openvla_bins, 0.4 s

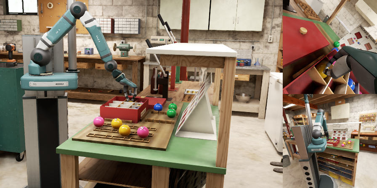R -64 33 1735, 0 98 21, 100 -1 4, 3, tips 15 32 124, 16 57 125, 6 44 67. Base. Camera 1308, 3 -98 -20

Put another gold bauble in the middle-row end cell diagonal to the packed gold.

128 128 128 128 128 128 35 128 124 128 127 135 128 128 128 131 128 128 128
